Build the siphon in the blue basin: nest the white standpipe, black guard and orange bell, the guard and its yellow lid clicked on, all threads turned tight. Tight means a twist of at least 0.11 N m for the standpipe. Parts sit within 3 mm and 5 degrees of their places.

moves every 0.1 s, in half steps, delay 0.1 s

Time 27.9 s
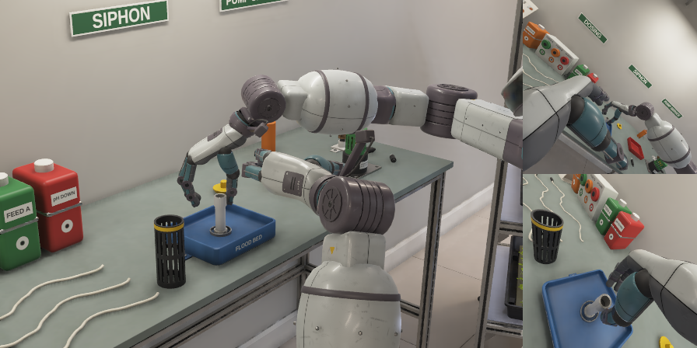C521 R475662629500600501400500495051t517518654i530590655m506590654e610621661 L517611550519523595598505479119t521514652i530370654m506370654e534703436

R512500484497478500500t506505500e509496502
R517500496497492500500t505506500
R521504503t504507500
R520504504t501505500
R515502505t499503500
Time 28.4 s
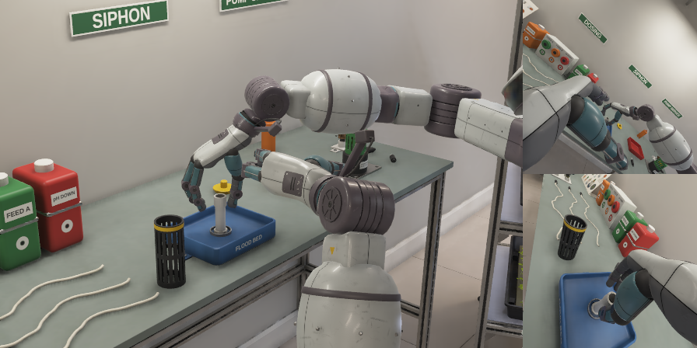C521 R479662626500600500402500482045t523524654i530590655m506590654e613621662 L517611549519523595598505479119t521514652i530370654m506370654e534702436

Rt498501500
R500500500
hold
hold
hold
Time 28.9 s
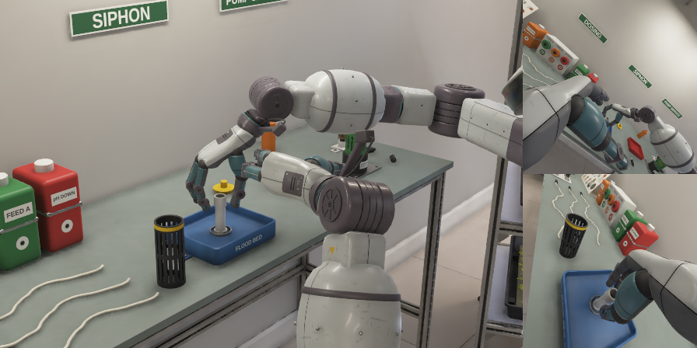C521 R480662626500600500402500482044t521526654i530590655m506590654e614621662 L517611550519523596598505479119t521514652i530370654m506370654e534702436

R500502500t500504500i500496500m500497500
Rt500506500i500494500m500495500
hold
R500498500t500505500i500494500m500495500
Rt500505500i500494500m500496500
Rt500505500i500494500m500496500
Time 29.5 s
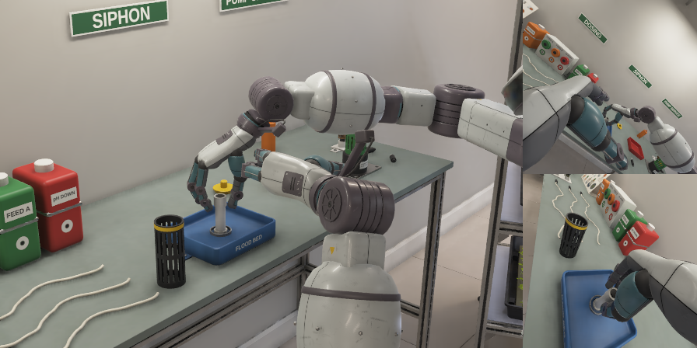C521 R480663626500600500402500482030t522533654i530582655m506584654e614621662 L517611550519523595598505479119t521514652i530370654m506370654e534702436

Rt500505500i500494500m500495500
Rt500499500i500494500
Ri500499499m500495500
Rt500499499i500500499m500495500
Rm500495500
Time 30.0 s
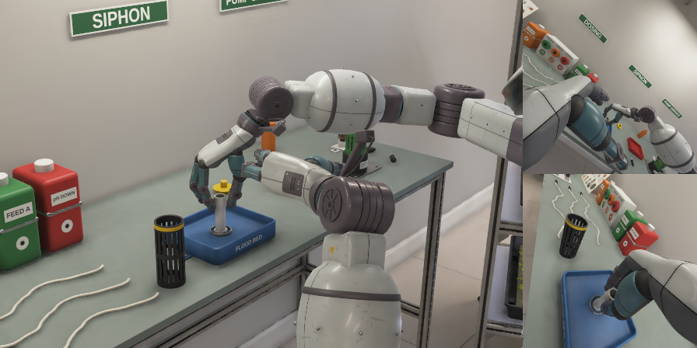C521 R480662626500600500402500482024t521533654i530577655m506578654e614621662 L517611550519523596598505479119t521514652i530370654m506370654e534702436

R500500500500502500500m500495500
R500500500500514500500t500507499i500496499m500499499
R500500500500528500500t501515497i500491498m500497498
R500500500500536500500t502520495i500489496m501496497
R500500500500536500500t502521494i500488496m501494497
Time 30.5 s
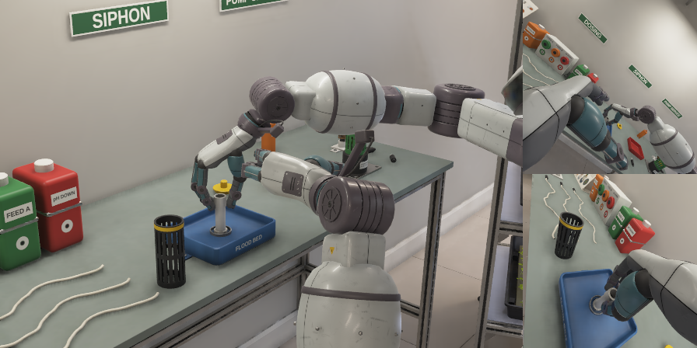C521 R480663627500600500400500495019t521536653i530577654m505574654e614620662 L517611550519523595598505479119t521514652i530370654m506370654e534702436

R499500502502536501500t503521494i499487496
R497498500502536501500m500493497e493492499
R499498502500536500500t504522493i499487495
R499498502501536498500t504526492i499485495m500492497
R499498502501536498500t504525492i499486495m501493497
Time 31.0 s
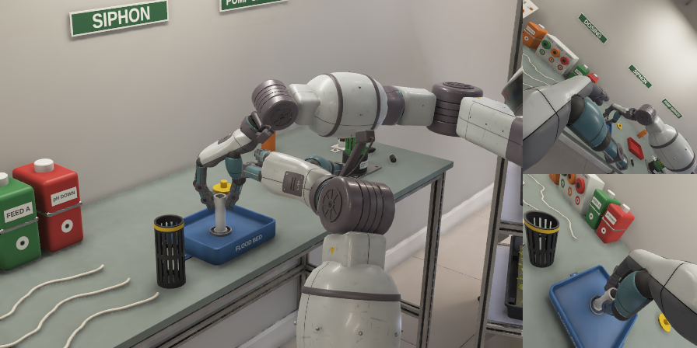C521 R480663627500600499404500528018t521536653i530576654m506574654e612620662 L517611550519523596598505479119t521514652i530370654m506370654e534702436

R499498502500534500500t504526492i499485495
R499498502502522501500t504529490i500483494m501492497
Rt504526492i500485495m500493497
Rt505529490i499483494m500492497
Rt505530489i499482493m500491496
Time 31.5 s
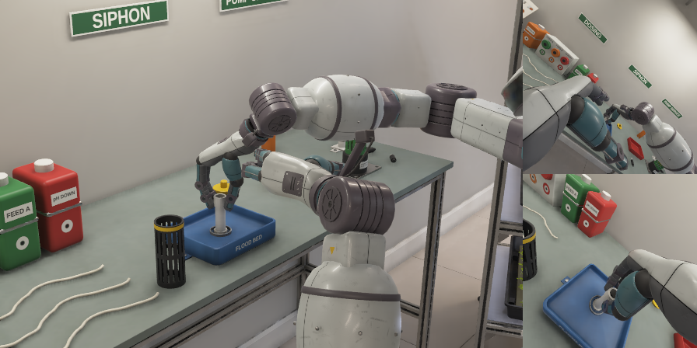C521 R480663627499600500411499546018t521536653i531576654m506574654e609620661 L517611550519523595598505479119t521514652i530370654m506370654e534702436

R499498502500502500500
R499498502500514500500i499482493
R499498502500528500500
R497498500501538498500e471494491
R497498500501540498500
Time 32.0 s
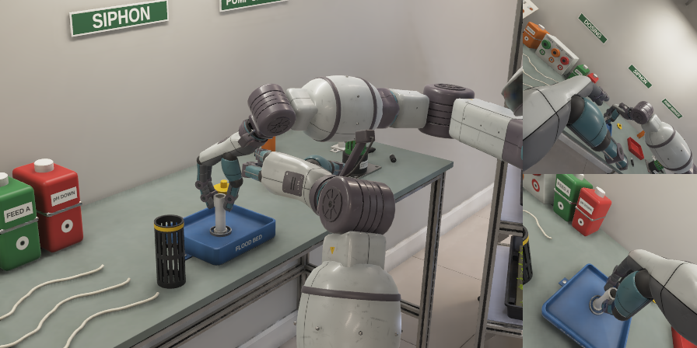C521 R480663627499600500416500555017t521537653i530576654m505573654e607620660 L517611550519523595598505479119t521514652i530370654m506370654e534702436

R499498502500540500500
R499498502500540500500
R499498502501540498500
R497498503501540498500e459494483
R497498503501540498500
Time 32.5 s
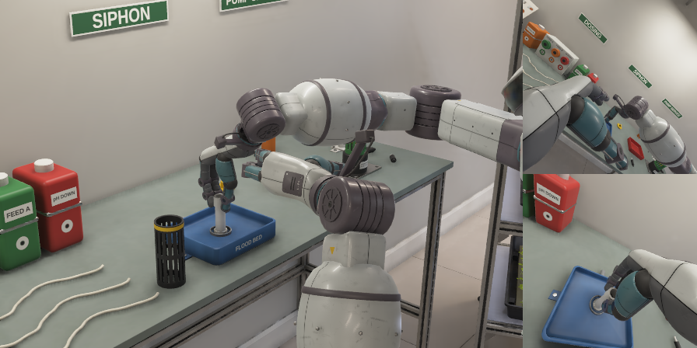C521 R479663627499600500441500581017t521537653i530576654m505573654e598620657 L517611550519523596598505479119t521514652i530370654m506370654e534702436

R499498502500540500500
R499498502500540500500
R499498502500540497500
R499498502500540497500e462490480
R499498502501538498500e465472483
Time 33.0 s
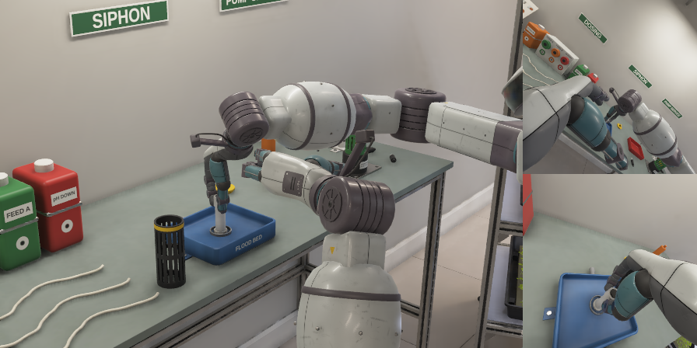C521 R479663627499600500474500597017t521537653i530575654m505573654e589621653 L517611550519523596598505479119t521514652i530370654m506370654e534702436

R499498502501524498500
hold
hold
hold
R509496505t505523493i499486495m501494498e509486505
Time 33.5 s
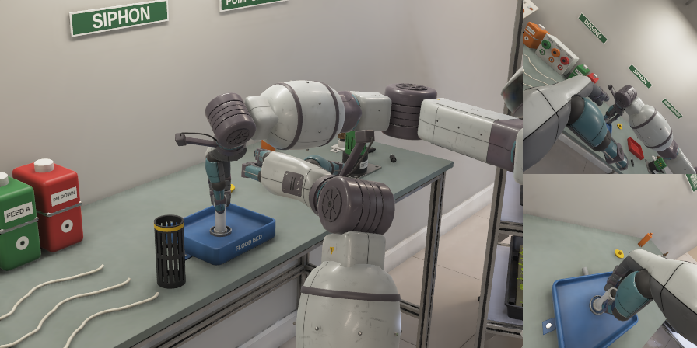C521 R479663627500600500492500600017t521537653i530575654m505573654e584617650 L517611550519523595598505479119t521514652i530370654m506370654e534703436

R516496509t502508498i500495498m500498499e518478510
R527496515t499500500i500500499m500501500e527472515
R533496523t497500500i500501500e532480518
R529496531t496501499m500503500
R515498534m500502500
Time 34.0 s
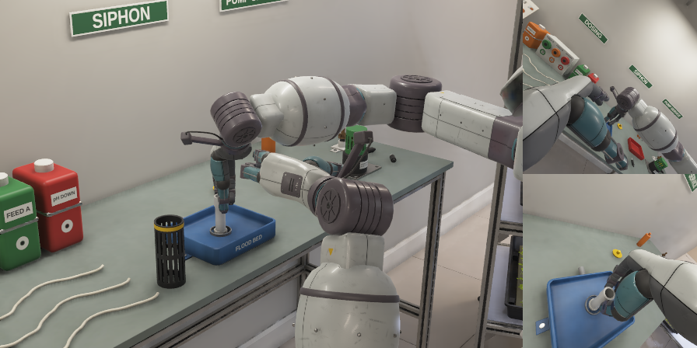C521 R483662629500600501492499600022t522532654i530576654m506573654e588613652 L517611549519523596598505479119t521514652i530370654m506370654e534703436

R496502523t500499499i500503500m500504500
R482502511498496499500t500495500i500507500m500509501
R476502497500484500500t501491500i500510500m500512500
R472500489500470500500t505490501i500510501m500512501
R468500485500464500500t508492501
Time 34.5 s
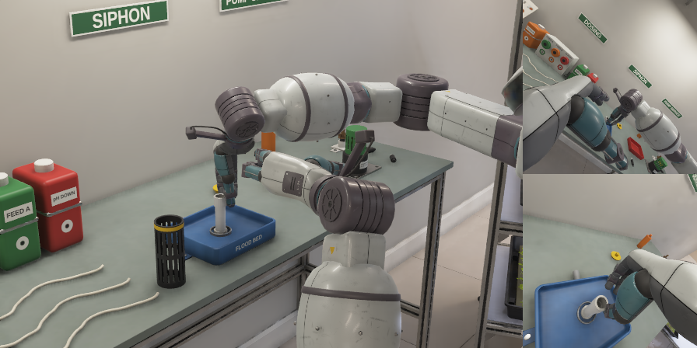C521 R483662634500600500487500599034t515529652i530584654m505583654e591613654 L517611550519523595598505479119t521514652i530370654m506370654e534702436

R464500487499462502500t511495501e507494504
R465502491499462502500t511501501i499501500e507494504
R467502498500462500500t510506500
R472500502499462502500t505509500
R473500506500462503500t502509500
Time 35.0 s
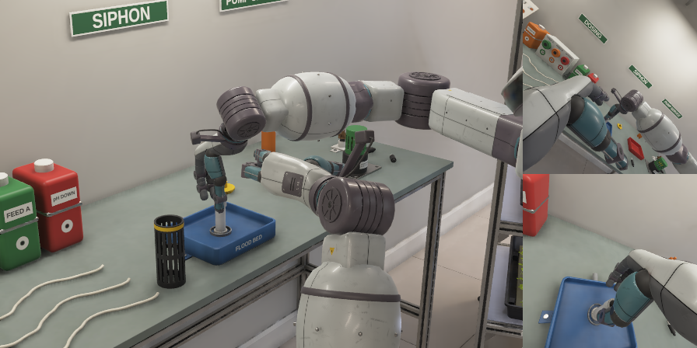C521 R475662631501600500455500589053t525517654i530590655m505590655e592612654 L517611549519523596598505479119t521514652i530370654m506370654e534702436

R478500507500460503500t499509500
R481502510499460502500t497507499
R487502512499460502500t495505499
R491500513500460500500t494504499
R499500513500460500500t491502500
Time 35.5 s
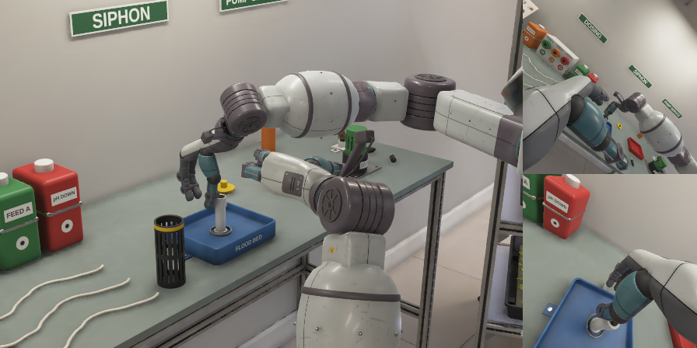C521 R469662632500600500427500569043t529527653i529590655m505590655e596614656 L517611549519523596598505479119t521514652i530370654m506370654e534702436

R505502512499460502500t490499500
R512504511499460502500t489496500
R516504506499460502500t489491500
R518504497499458502500t492487501
R519504490499458502500t496487501
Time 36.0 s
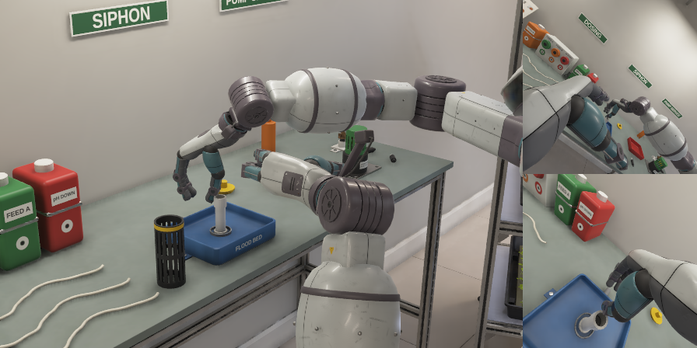C521 R470662635501600500407501537037t518533652i529590655m505590655e605616660 L517611550519523595598505479119t521514652i530370654m506370654e534702436

R517502483499460502500t500489501e529500509
R516500482499462502500t502493501e525498508
R514500478500462500500t504498501e515500505
R513502476500462500500t505501501e510504504
R508498473499462502500t505502500
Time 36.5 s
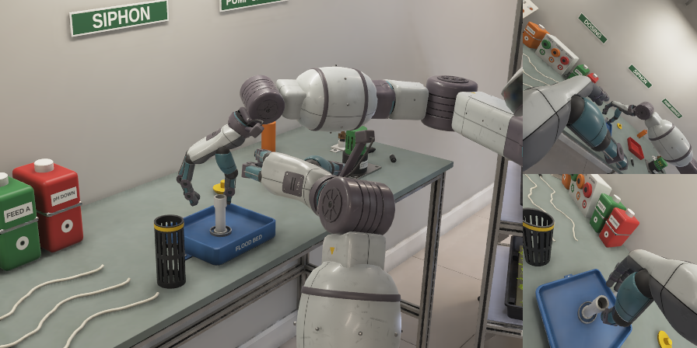C521 R474662631500600500400500506050t516520653i529590655m505590655e610616661 L517611550519523595598505479119t521514652i530370654m506370654e534703436

R506500471497464500500t506504500
R511500481498476499500t506505500
R517502493t506507500
R520502501t506507499
R520502504t503506499
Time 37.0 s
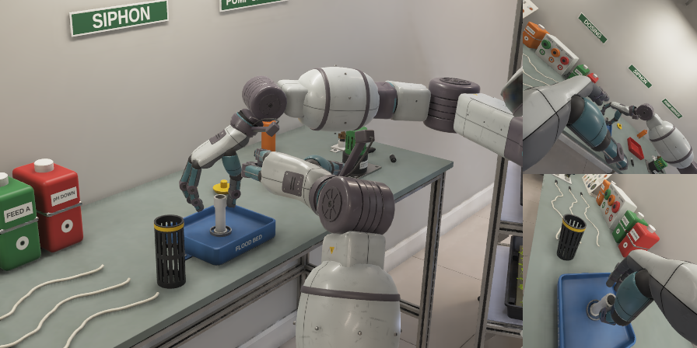C521 R477662626500600500402500481048t522522654i529590655m505590655e611617662 L517611550519523595598505479119t521514652i530370654m506370654e534703436

R513502506t499502500
Rt497500500
R500500500
hold
Rt500501500i500497500m500498500
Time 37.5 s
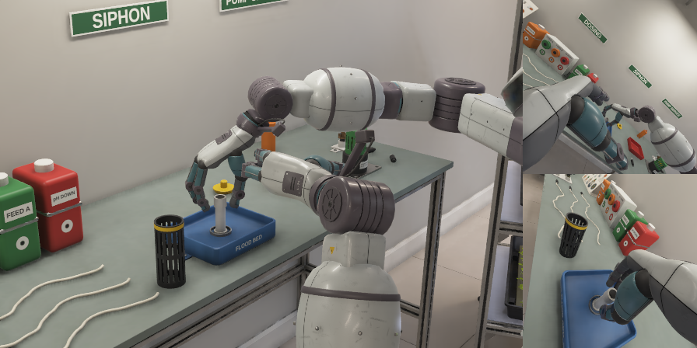C521 R480663627500600500402500481043t522526653i529590655m505590655e614617663 L517611550519523595598505479119t521514652i530370654m506370654e534703436

R500502500t500504500i500494500m500495500
Ri500494500m500495500
Rt500504500i500494500m500495500
R500498500t500503500i500494500m500495500
Rt500503500i500494500m500495500
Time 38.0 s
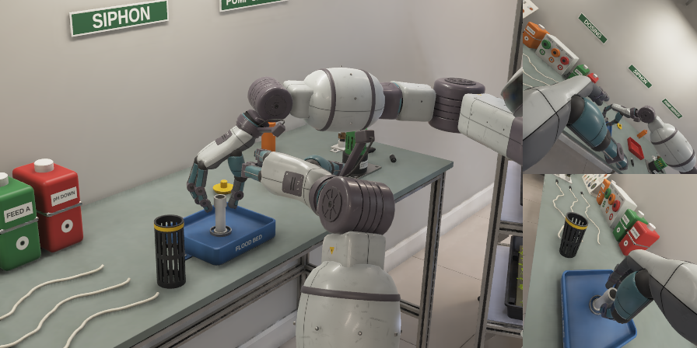C521 R480663627500600500402500481034t522530653i529584655m505585655e614617663 L517611550519523595598505479119t521514652i530370654m506370654e534703436

Rt500504500i500493500m500494500
Ri500493500m500494500
Rt499504500i500498499m500494499
Rt499499500m500494500
Rm500495500
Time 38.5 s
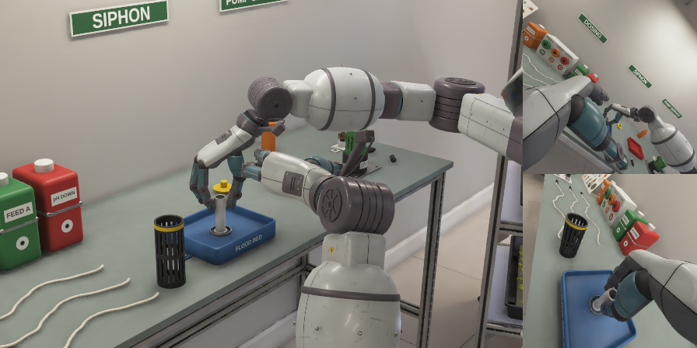C521 R479663627500600500402500481022t522533653i529577655m506575654e614617662 L517611550519523596598505479119t521514652i530370654m506370654e534703436

Rt500499500m500495500
R500500500500502500500t500508499i500496499m500499499
R500500500500514500500t502520495i500488496m501496497
R500500500500528500500t503529491i500482494m501493496
R500498500500536500500t502522494i500486496m501493497e504490501
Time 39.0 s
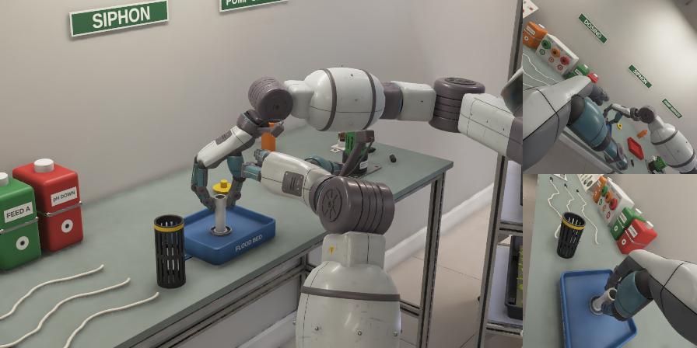C521 R480663627500600500400500491018t521536653i530576654m506573654e614617663 L517611550519523595598505479119t521514652i530370654m506370654e534703436

R499498502500536500500m500492497
R499498502502536501500
R499500502502536501500t504522493i499487495
R499500502500536500500
R499498502500536500500t506524493i499486495
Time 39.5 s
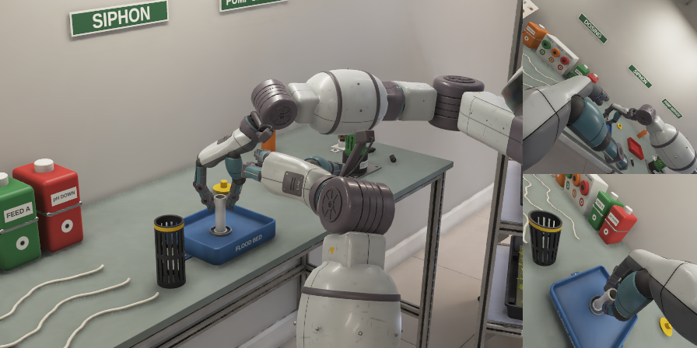C521 R479663627500600499402500520017t519535653i531574654m505572654e613616662 L517611550519523596598505479119t521514652i530370654m506370654e534702436

R499498502501536498500t507527492i499485495m501491496
R499498502501534498500t508530490i498483493m501490495e477492493
R499498502500522500500t509531489i498482493
R499498502502510501500
Rt510532489
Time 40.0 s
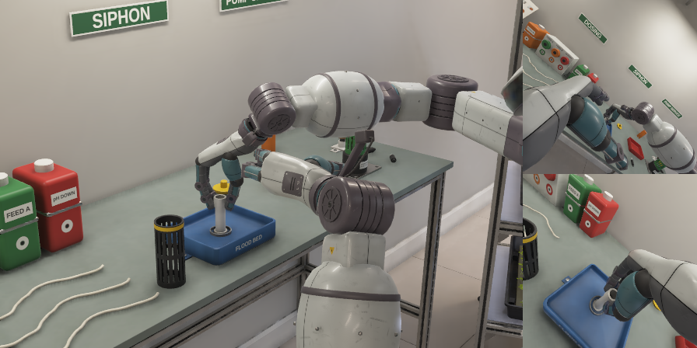C521 R479663627500600499410500545017t517535653i530573654m505572654e610615661 L517611549519523596598505479119t521514652i530370654m506370654e534702436

hold
R499498502501502498500
R499498502501512498500t511532489
R499498502500520500500
R499498502500516500500
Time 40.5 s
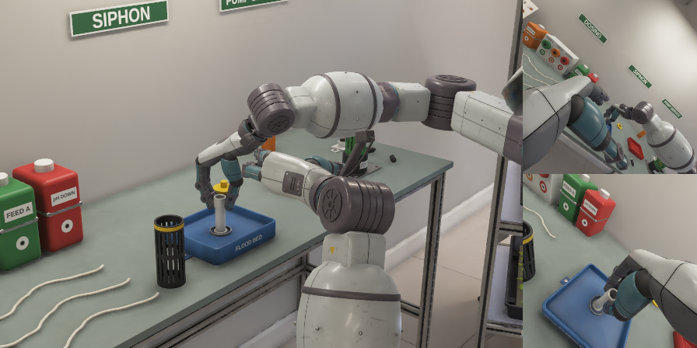C521 R479663627500600500414500551017t518535653i531573654m505572654e608615661 L517611550519523596598505479119t521514652i530370654m506370654e534702436

hold
Rt512532489
R499498502500502500500
hold
hold
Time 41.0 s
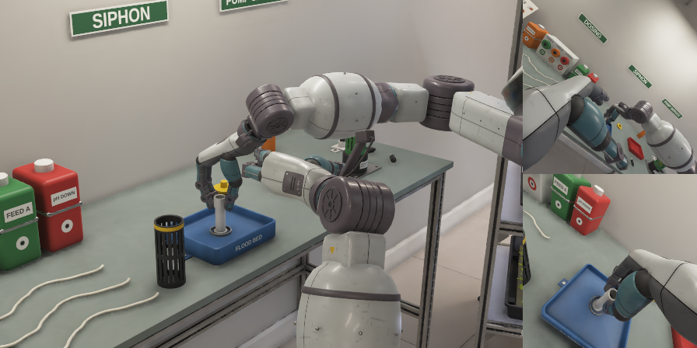C521 R479663627500600500416500554017t518535653i531573654m505572654e607615661 L517611550519523596598505479119t521514652i530370654m506370654e534702436

Rt510525493i499487495m501493497
R499496502t504508498i499495498m500498499
Rt500499500i500501500m500501500
hold
Ri500501500m500501500
Rt501501500i500501500m500501500
Rt501499500i500503500m500503500
Rt502495500i500508500m500508500
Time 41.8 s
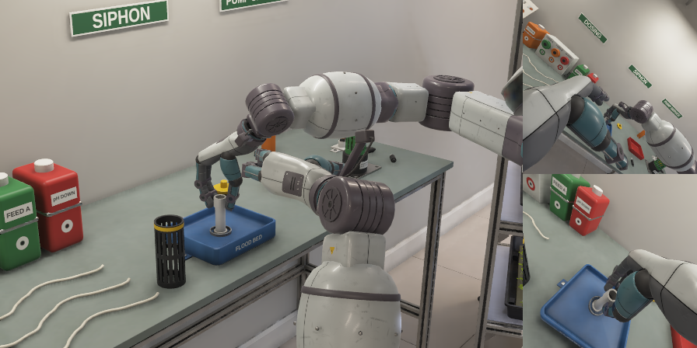C521 R479662627500600500416500554023t518532653i531576654m505575654e607615660 L517611550519523595598505479119t521514652i530370654m506370654e534702436

Rt503492499i499511500m500513500
Rt503491499i499512500m500514500
Rt502491500i499511500m500513500
R501486498t501491500i500511500m500511500
R501464498t500490500i500511500m500511500
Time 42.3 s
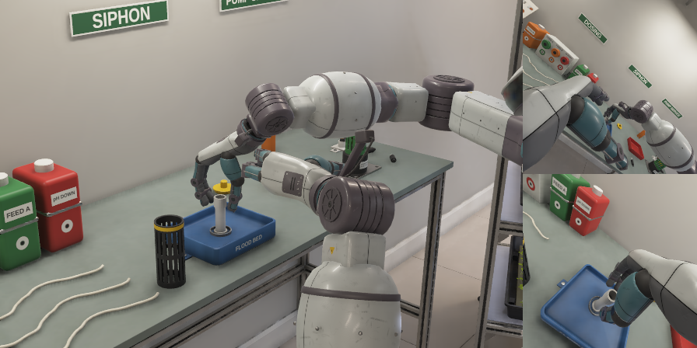C521 R479662627500600500416500554054t521520653i530594654m505594654e607615660 L517611550519523595598505479119t521514652i530370654m506370654e534702436

R507452519500506503500t500490500i500511500m500511500e515480505
R518456553498516509500t500491500i500509500m501509500e532484509
R527468585497528513500t500495500e555490516
R534480604495534515500t500499500i500503500m500503500
R536486611497534516500
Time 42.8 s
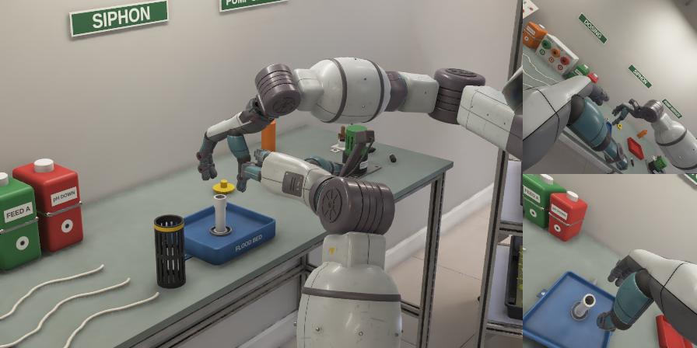C521 R484652642492600499427495568077t521509653i530606654m506606654e616612663 L517611550519523595598505479119t521514652i530370654m506370654e534702436

R535488612497534516500
R536488611497536516500
R536490611497536516500e556500509
R536492611498536517500e550498506
R536492611498536517500e549500505
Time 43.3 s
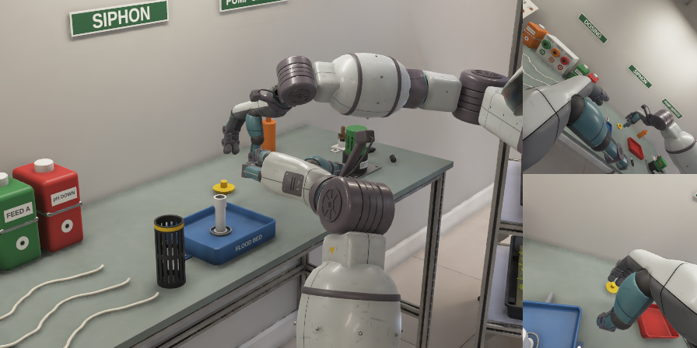C521 R491649668478598500450489586077t521509653i530607654m506607654e629614665 L517611550519523595598505479119t521514652i530370654m506370654e534702436

R536494611498536517500e537502503
R535496610498536517500e537504503
R535496610498536517500e533502502
R535496610497536516500
R535496610497536516500
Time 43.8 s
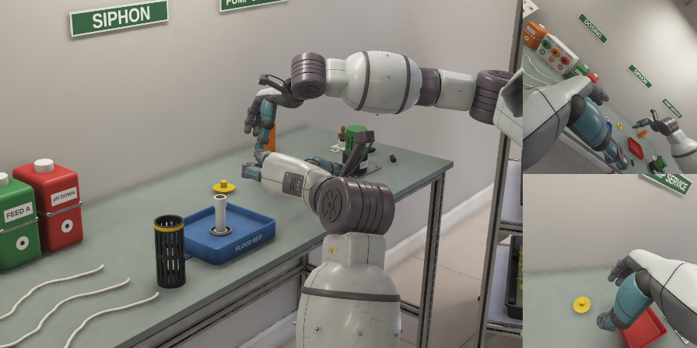C521 R501647700463593507486487598077t521509653i530607654m506607654e640614666 L517611550519523596598505479119t521514652i530370654m506370654e534702436

R536500608498536517500
R536500608498536517500
R533502608498536517500e503500500
R533500608498536517500e492498501
R533500608498536517500e490502499
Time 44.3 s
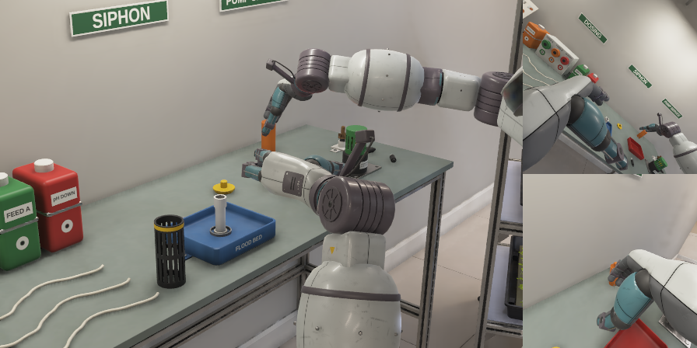C521 R508647727454587516516490598077t521510653i530607654m506607654e642615666 L517611550519523596598505479119t521514652i530370654m506370654e534702436

R534504607498536514500e486504498
R533506608498536514500e472504499
R528508599498532514500e473504498
R524506585499528513500
R519506564501522511500
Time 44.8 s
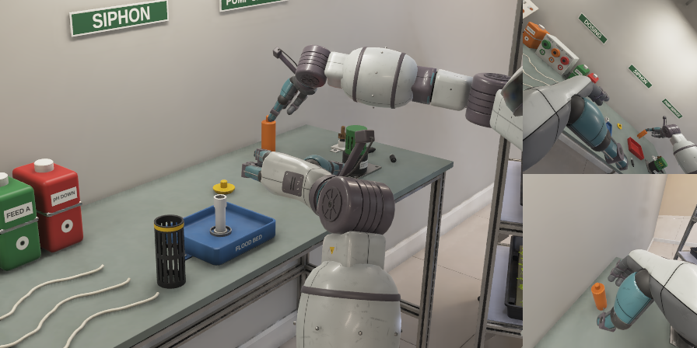C521 R517648757449581529548498588077t521510653i530607654m506607654e635616666 L517611550519523596598505479119t521514652i530370654m506370654e534702436

R513506543501516508500
R507504525500510503500
R501500511
R499500502
hold
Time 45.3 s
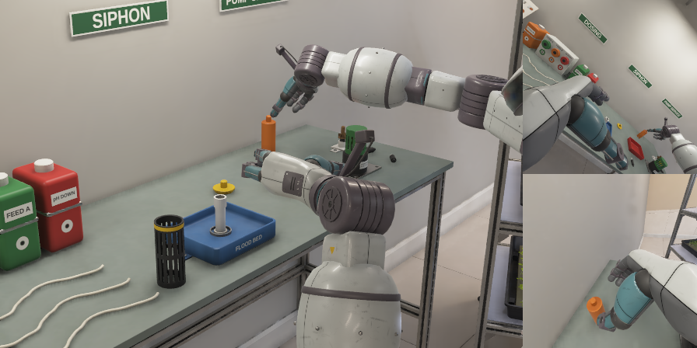C521 R519648763449579533554500584077t521510653i530607654m506607654e632616666 L517611550519523595598505479119t521514652i530370654m506370654e534702436

Rt500502500i500499500
R493510502502502501500t500506500i500496500m500496500
R482528506t500507500i500494500m500495500
R470546511i500494500m500495500
R464556517t500505500i500495500m500495500
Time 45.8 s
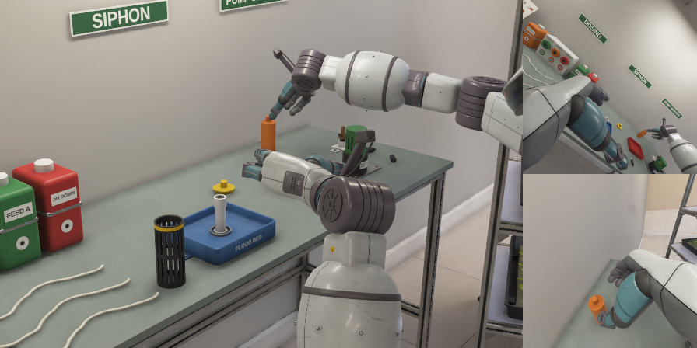C521 R517652764449579534555500583067t521515653i530602654m506603654e631617666 L517611549519523596598505479119t521514652i530370654m506370654e534702436

R465554519502500501500i500495500m500495500e454510492
R470546519t500504500i500495500m500495500e457510492
R477532514t500503500i500495500m500495500
R484524510t500504500i500495500m500495500
R492514506i500495500m500495500
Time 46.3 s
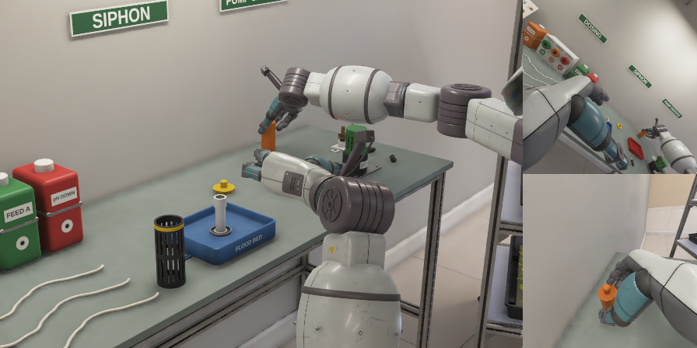C521 R509664769448579534555500583053t521521653i530594654m506595654e618621663 L517611550519523595598505479119t521514652i530370654m506370654e534702436

Rt500503500i500496500m500495500
Rt500503500i500496500m500495500
Rt500503500i500496500m500495500
Rt500503500i500496500m500495500
Rt500504500i500496500m500495500
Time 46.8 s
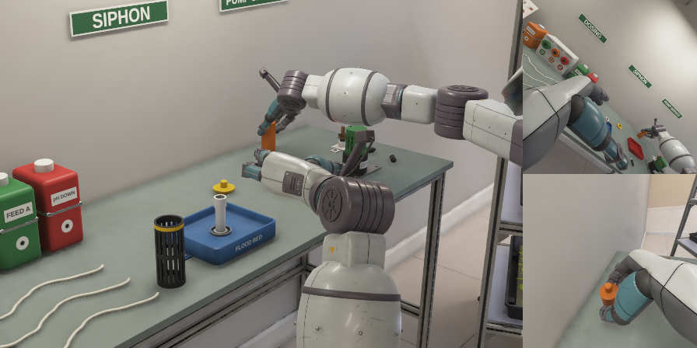C521 R509665769448578534555500583042t521525653i530588654m506588654e617622663 L517611550519523595598505479119t521514652i530370654m506370654e534702436

Ri500496500m500495500
Rt500504500i500496500m500499500
Rt500499500i500499500m500501500
Rt501510499i500495499m500497499
Rt502519496i500489497m500493498
Rt502526493i500484495m500491497
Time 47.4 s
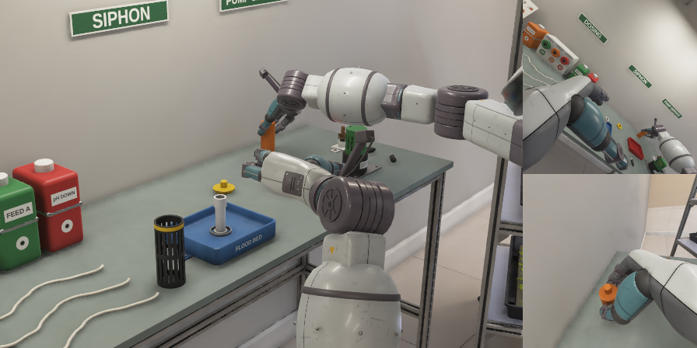C521 R509665769448578534555500583037t521527653i530584655m506585655e617622663 L517611550519523595598505479119t521514652i530370654m506370654e534702436

hold
Rt502525494i499483496m501490497
Ri499483495
R500492497
R500478494500498500500
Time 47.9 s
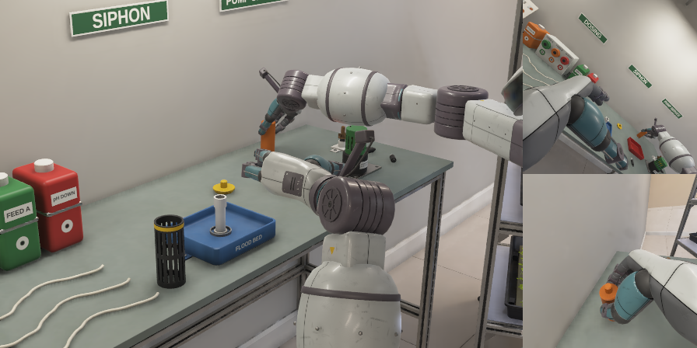C521 R509665769448578534555500583033t522529653i530583654m506583654e617622663 L517611550519523595598505479119t521514652i530370654m506370654e534702436

R497466479500494500500
R493458457500492500500
R487456433500488500500
R483456416500484500500e547482509
R480458404498482499500
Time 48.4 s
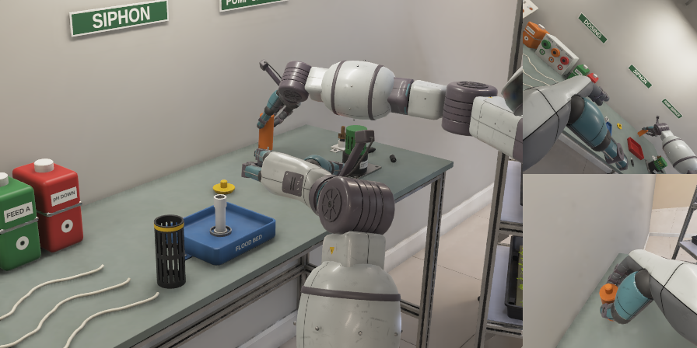C521 R507657760447578532551499586033t521529653i530582654m506583654e623620664 L517611550519523595598505479119t521514652i530370654m506370654e534702436

R480460398497482500500
R479466397497482500500
R479468397497482500500
R479470397498482499500e521488503
R478472394500482500500e520488501
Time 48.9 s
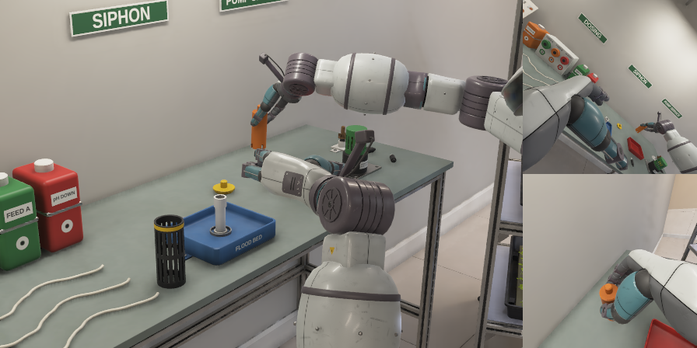C521 R502647734442578523537500593033t521529653i530582654m506583654e634617666 L517611550519523595598505479119t521514652i530370654m506370654e534703436

R478472394500482500500e517488502
R478474394497480500500
R478478394497480500500
R476476394498482499500
R478478394498482499500
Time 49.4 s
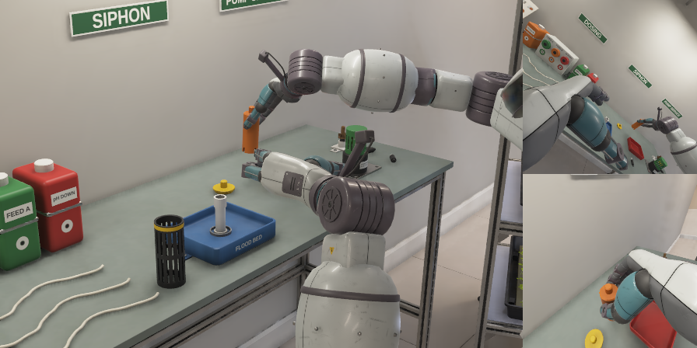C521 R496640706439578514521500598033t521529653i530582654m506583654e637615666 L517611550519523596598505479119t521514652i530370654m506370654e533703436

R477480392498482499500e493494499
R477482392498482499500e490492499
R475484391499482502500e483494498
R477488392500482500500e480498499
R478486394498482499500e476496497
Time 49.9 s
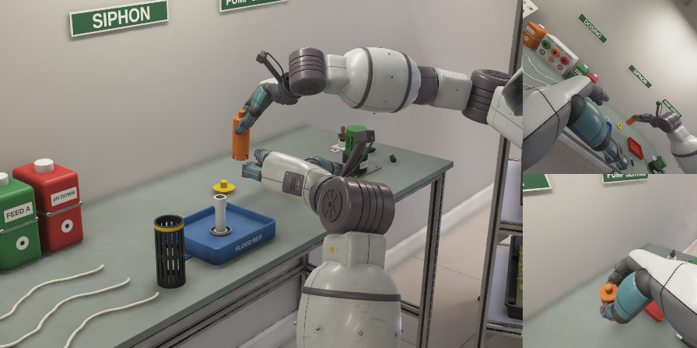C521 R491635678438578504506499600033t521529653i530582654m506583654e634614666 L517611550519523595598505479119t521514652i530370654m506370654e534703436

R477488392498482499500e473500498
R477490392499482502500e467496495
R477494392500482500500e464498495
R477494392498482499500e460500494
R480500401498484499500e463500494
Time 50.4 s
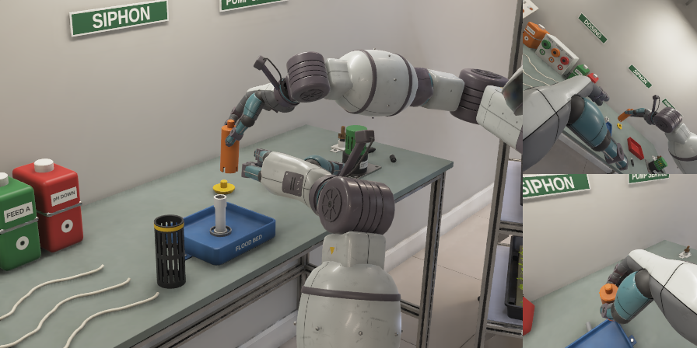C521 R485632650438578495491499600033t521529653i530582654m506583654e627613665 L517611550519523595598505479119t521514652i530370654m506370654e534702436

R481502415500486500500e464498493
R487504436500488500500
R491506452498492499500
R495504475497494500500
hold
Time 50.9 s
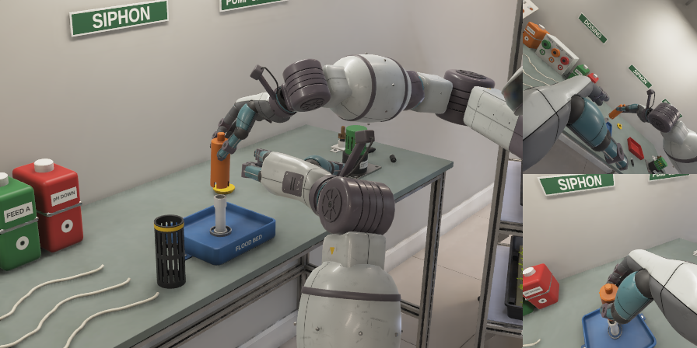C521 R481633629439579488480499598033t521529653i530582654m506583654e618613663 L517611550519523596598505479119t521514652i530370654m506370654e534702436

R500500500
hold
hold
R498502499501500498500
R500508497502500494500
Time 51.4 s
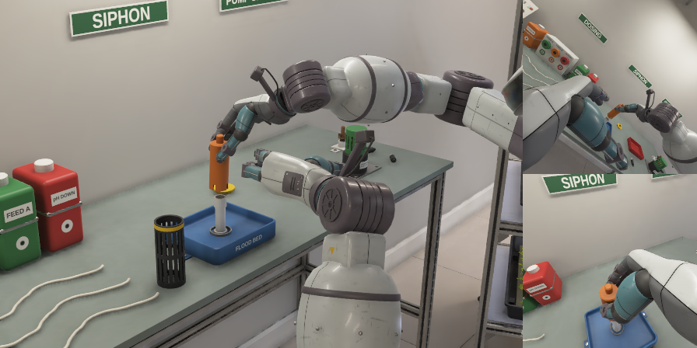C521 R480633628440579486478500598033t521529653i530582654m506583654e618614663 L517611550519523595598505479119t521514652i530370654m506370654e534702436

R500522497502500494500
R498540499501500496500
R500558500e504514501
R500570500e503516500
R502570501e507520501
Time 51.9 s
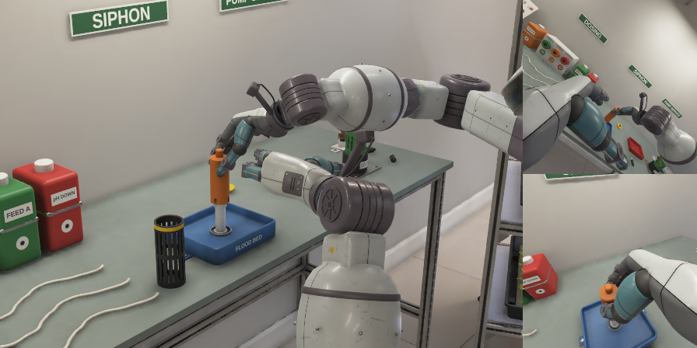C521 R480645627442581487478500598033t521529653i530582654m506583654e617616663 L517611550519523595598505479119t521514652i530370654m506370654e534703436

R500562500e507520501
R500548500
R501536498
R500522500
hold
